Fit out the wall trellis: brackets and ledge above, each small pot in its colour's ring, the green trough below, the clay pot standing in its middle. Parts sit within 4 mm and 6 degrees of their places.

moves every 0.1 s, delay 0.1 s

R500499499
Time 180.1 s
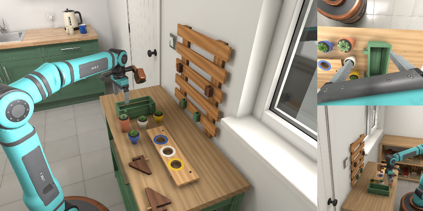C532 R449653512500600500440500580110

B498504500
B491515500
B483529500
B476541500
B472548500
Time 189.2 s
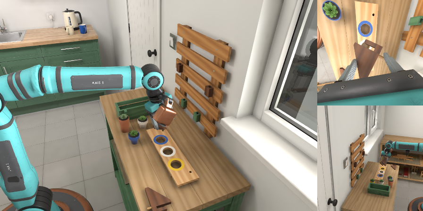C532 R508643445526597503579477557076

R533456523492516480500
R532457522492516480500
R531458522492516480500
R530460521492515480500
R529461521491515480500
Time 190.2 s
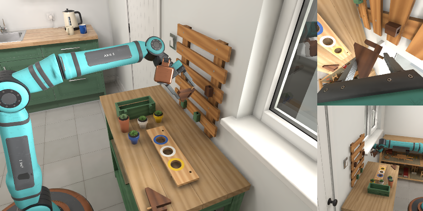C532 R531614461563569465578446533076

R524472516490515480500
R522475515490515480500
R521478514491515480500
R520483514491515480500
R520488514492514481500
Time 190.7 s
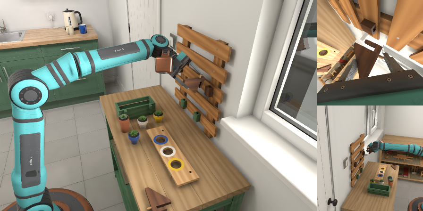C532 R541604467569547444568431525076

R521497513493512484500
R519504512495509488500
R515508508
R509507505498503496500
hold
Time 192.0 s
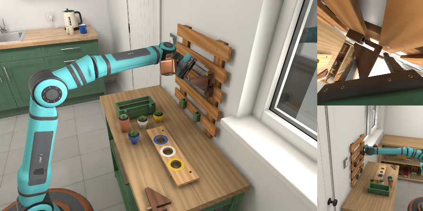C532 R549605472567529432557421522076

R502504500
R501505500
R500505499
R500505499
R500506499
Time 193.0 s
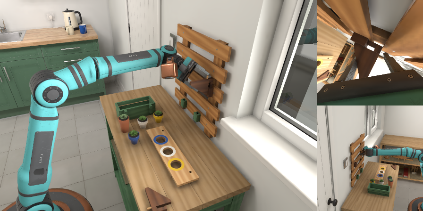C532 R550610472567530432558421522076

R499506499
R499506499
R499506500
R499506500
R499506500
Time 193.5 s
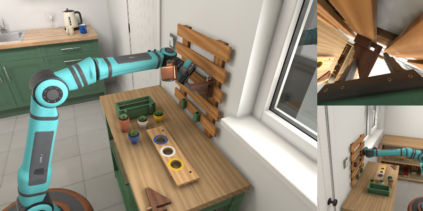C532 R550613472567530432558421522076

R499506500
R499506499
R499505499
R499504499
hold
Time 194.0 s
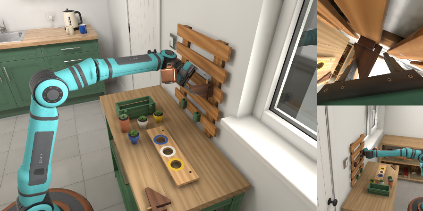C532 R550616472567530432557421522076

R499500500
hold
hold
R499499500500500500514
hold
hold
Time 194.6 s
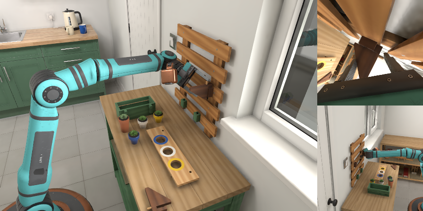C532 R550616472567530432557421522088

hold
R496497502
R490494508
R481492509499499501500
R471489505499498502500
R460488493496496504500
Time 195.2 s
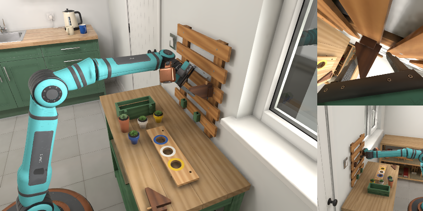C532 R547615474567530432558422523090

R452489476494494507500
R447491461491493509500
R445494451488493509500
R446498445487493508500
R447502442487494507500
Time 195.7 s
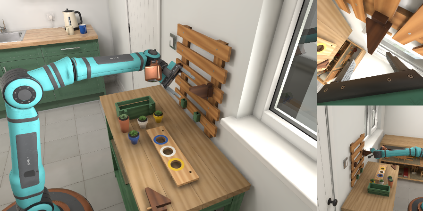C532 R529612463570529434562430535090

R449506440487494507500
R450511439487495508500
R453516439488494510505
R455522439489494511500
R458528440491493513500
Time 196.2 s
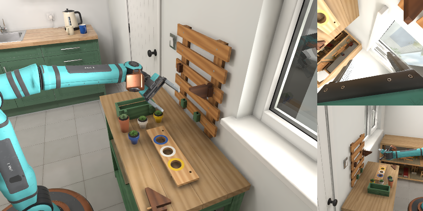C532 R511616441572525436565444551095

R461534440492492515500
R464540442494491517508
R467545444495490519500
R471550446496489520500
R474554448496488521500
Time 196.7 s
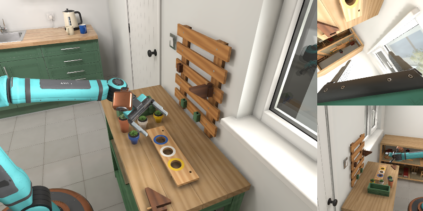C532 R498628420574532440568461563103

R477558450497487522500
R479561452497486522500
R482563454497487521500
R485564456497487520500
R488565458496488518500
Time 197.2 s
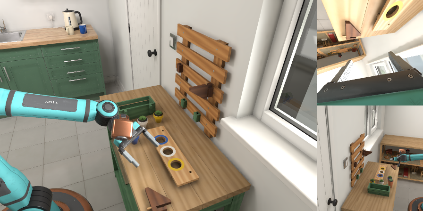C532 R490653399571552452563486577103

R492564459496490515500
R495559463496492511500
R498551468
R500538476
R502524484
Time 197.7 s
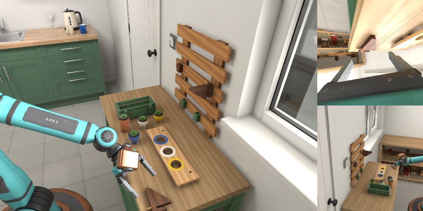C532 R488676385566561457554499584103

R502514492
R501506496
hold
hold
hold
R504503497
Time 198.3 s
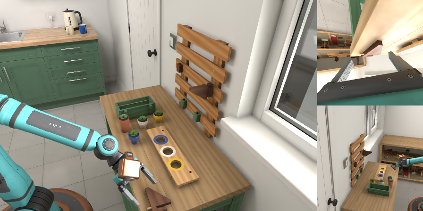C532 R488681382566562457554500584103

R508507495
R513512492
R516515490
R515514490
R513512491
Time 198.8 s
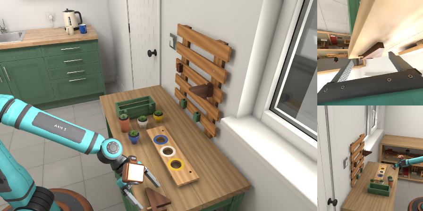C532 R492685380566562457554500584103

R509508494
R505504496
hold
R500500499
hold
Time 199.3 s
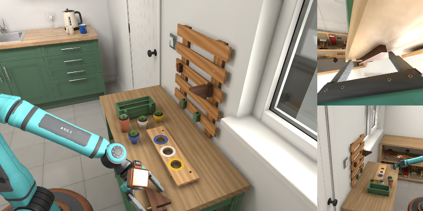C532 R496688378566562457554500584103

R500499499500500500460
R500499499500500500460
R499499500500500500460
R499499500500500500460
R499499500500500500490
R499499500500500500490
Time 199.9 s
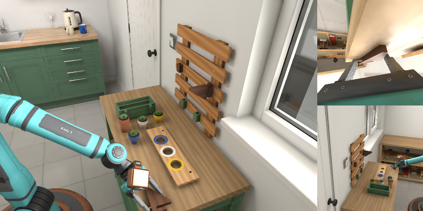C532 R496688378566562457554500584076

R499499500500500500490
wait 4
R499491500
R499482503
R501471515496497501500
R502465529492494503500
R503461543488491506500
R504459552484488508500
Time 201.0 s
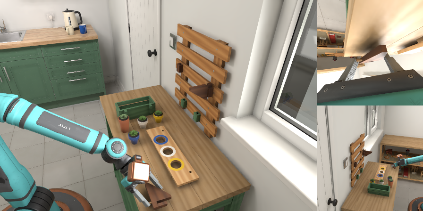C532 R496682381566561457553503585076

R505459557482487509500
R506458560481486510500
R506458562481487510500
R505457563481487511500
R505457564481487510500
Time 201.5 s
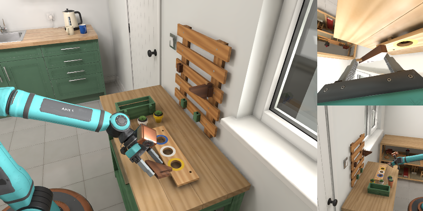C532 R498666402566559453537529588076

R506457564482487510500
R506457565482488510500
R506457565483488511500
R506458565483488511500
R506457565483487510500
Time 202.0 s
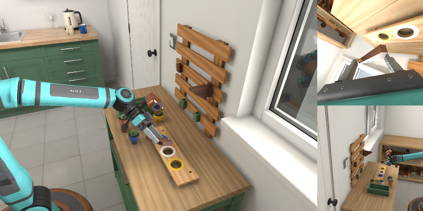C532 R500652424566556450519552584076

R507458565483487510500
R507458565483486510500
R508459565483486510500
R508460566484486510500
R508461567484485509500
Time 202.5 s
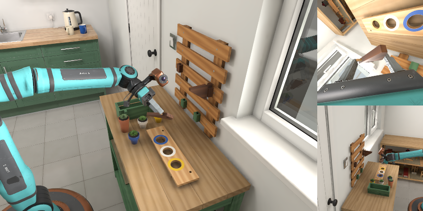C532 R503635452567554449494572569076

R508462567484485509500
R508463568484484508500
R509464568484483508500
R509465569484483508500
R510466570484483508500
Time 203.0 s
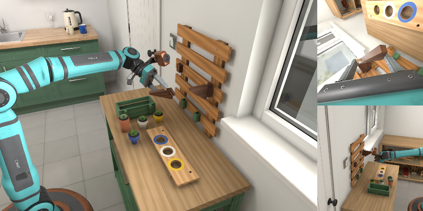C532 R507621477571551452473583549076

R511468571483482508500
R511470571483482508500
R511472570483482508500
R512475570483482508500
R512478568483482507500
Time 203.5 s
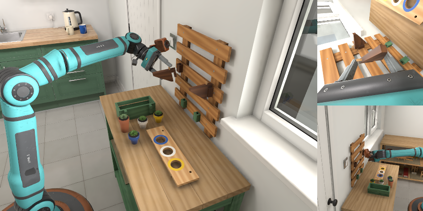C532 R511609505576550457455587521076

R513482566482482507500
R514487564482482507500
R515492562483484507500
R515500554486487506500
R515507543489491505500
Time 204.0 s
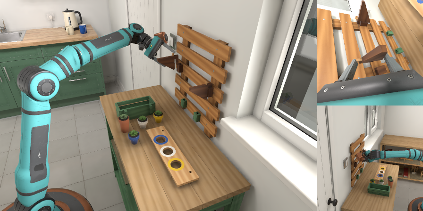C532 R516603530580548464445583489076

R512509527
R508508514497497501500
hold
R501501501
hold
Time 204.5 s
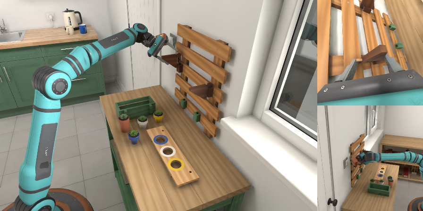C532 R520606542581548466443579477076

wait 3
R500498497
hold
hold
R500499497
R500499498
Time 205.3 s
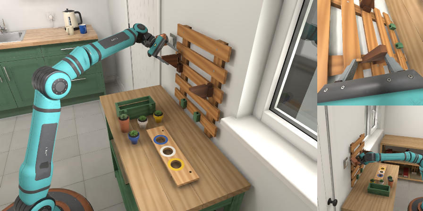C532 R521606542581548466443579477076

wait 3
R501499499
R503500500
R504501500
R504502500500500501500
R503503500
R502504499
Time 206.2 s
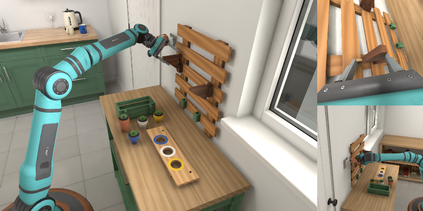C532 R521607542581548466443579477076

R501506499
R500506498
R500506498
R500506498
R500506498
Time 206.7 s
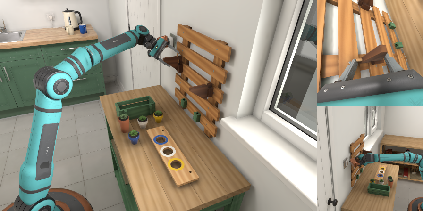C532 R522609543580549466442578477076

R500506499
R499506499
R499506499
R499506499
R500506498
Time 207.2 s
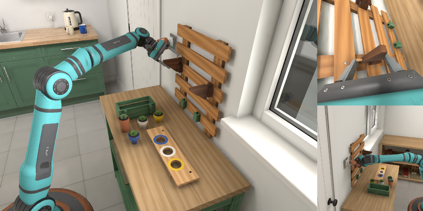C532 R522612543580549466442578477076

R500506498
R500507498
R500506499
R500506499
R500504499
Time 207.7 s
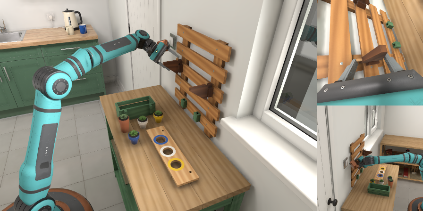C532 R522615542580549466442578477076

hold
R499501498
hold
hold
hold
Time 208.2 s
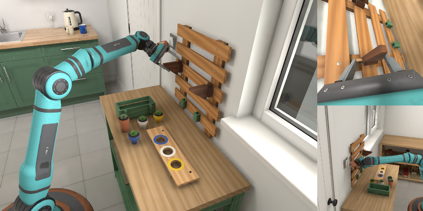C532 R522617543580549466442578477076

hold
R500499499500500500514
hold
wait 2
R496496499
R490492502
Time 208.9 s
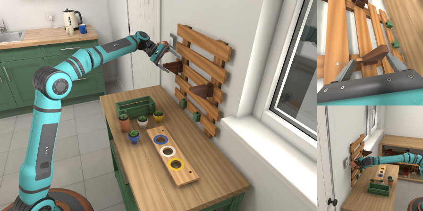C532 R522617543580549466442578477090

R484489499
R480487491
R479489476501499501500
R479493458502497503500
R479498444504495505500
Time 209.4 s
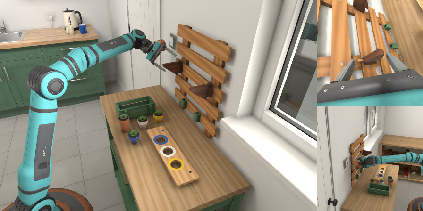C532 R516614540580549466442578477090

R479505435507493507500
R480510432509491509500
R480516431510490510500
R481520432510489511489
R481524433511489511500
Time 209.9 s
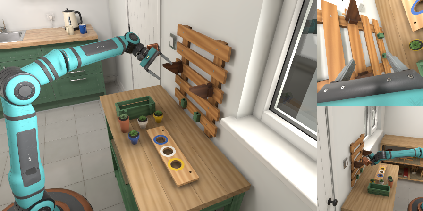C532 R509617516578559479437574477088

R482527434511489511493
R483530435510490510500
R484533436509490510492
R485536438508491509500
R486539439508492509492
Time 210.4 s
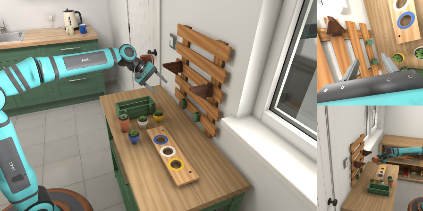C532 R504627493571570497431569477064

R487541440506493508500
R488543440505493508492
R489544441503494507500
R490546442502495507490
R492548443501496507500
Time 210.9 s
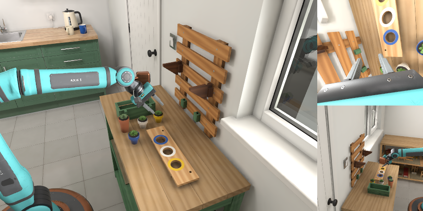C532 R499644468562578511426563474039

R494550444500496507496
R496551445500496507500
R499553447500496508500
R501553450501496508500
R504549458501496508500
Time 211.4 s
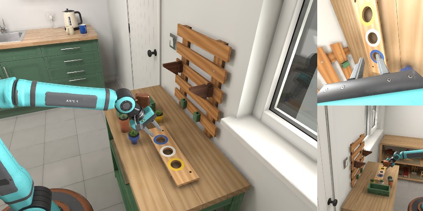C532 R498664448554583515422556470034

R506543467502496507500
R506532479501496505500
R505521488501498503500
R503512495
hold
